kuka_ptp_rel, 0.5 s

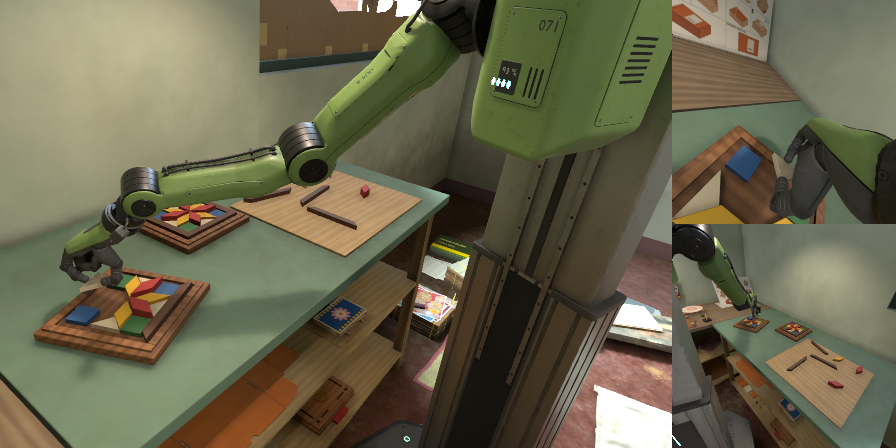R joints 31 22 50 -50 32, 616 -429 57, 0 -1 -100, 79 -61 1, 12, tips 17 27 107, 18 64 108, 6 44 69, -10 41 61. Torso joints 844. Base. Camera 640 345 572, -52 -72 -47, -83 55 9

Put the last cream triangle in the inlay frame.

PTP_REL {A1 0.60, A2 -0.33, A3 -3.22, A4 2.68, A5 -0.22}
GRIP(9.3)
